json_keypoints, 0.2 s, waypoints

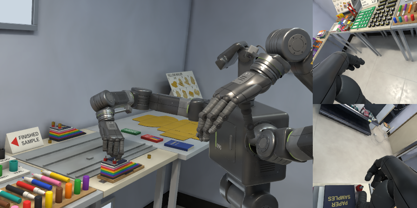R 476 -101 82, 1 8 -100, -21 98 7, 13, tips 17 27 107, 18 65 108, 7 44 74, -10 41 66, -22 39 60. L 382 494 354, 0 0 -100, -100 0 0, 96, tips 15 12 123, 21 -106 124, 4 -106 125, -13 -107 122, -28 -104 102. Base. Camera 788 1195 556, -32 -93 -19, -95 31 10
{"right": {"points": [475.0, -109.8, 202.1, 479.8, -116.7, 81.3, 473.0, -84.8, 83.6], "thumb": [17.3, 27.0, 107.2], "index": [17.6, 65.4, 108.0], "middle": [6.6, 43.8, 74.4], "ring": [-9.7, 40.5, 65.7], "little": [-21.5, 38.5, 59.7]}, "left": {"points": [382.3, 494.7, 473.7, 324.0, 494.5, 353.8, 440.0, 494.5, 353.5], "thumb": [15.0, 12.0, 123.1], "index": [21.1, -105.6, 124.2], "middle": [4.0, -106.2, 125.3], "ring": [-12.6, -106.9, 121.5], "little": [-28.2, -104.4, 102.2]}, "base": [0.0, 0.0, 0.000]}

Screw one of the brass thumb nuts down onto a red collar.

{"right": {"points": [475.4, -109.2, 232.2, 479.7, -116.4, 111.4, 473.1, -85.1, 113.5], "thumb": [17.3, 28.0, 106.5], "index": [17.6, 65.4, 107.9], "middle": [6.6, 43.9, 72.8], "ring": [-9.7, 40.5, 65.8], "little": [-21.2, 38.4, 59.1]}, "left": {"points": [381.3, 494.0, 474.3, 323.2, 493.9, 354.4, 439.2, 493.9, 354.3]}, "base": [-0.1, 0.4, 0.000]}
